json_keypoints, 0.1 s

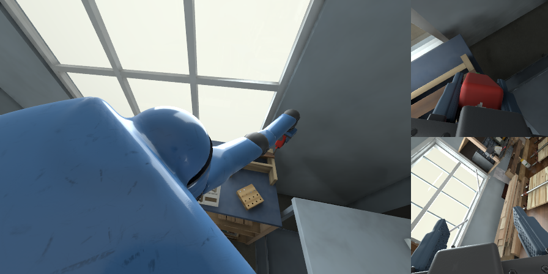R 166 -762 1669, -9 -100 -1, -72 7 -69, 94. L 795 368 1125, 35 5 -93, 17 -99 1, 46. Base. Head 62 46. Camera 65 69 1762, 33 61 -72, 88 -47 0
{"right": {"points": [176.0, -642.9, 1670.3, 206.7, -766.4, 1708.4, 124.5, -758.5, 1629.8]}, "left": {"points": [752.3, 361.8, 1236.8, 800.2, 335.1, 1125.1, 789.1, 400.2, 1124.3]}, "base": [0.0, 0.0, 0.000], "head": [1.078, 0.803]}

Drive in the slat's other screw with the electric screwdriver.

{"right": {"points": [179.2, -640.9, 1670.9, 210.0, -764.4, 1709.1, 127.7, -756.6, 1630.6]}, "left": {"points": [751.0, 361.7, 1240.6, 797.1, 339.8, 1128.4, 788.6, 395.5, 1128.2]}, "base": [-0.1, 0.1, 0.000]}
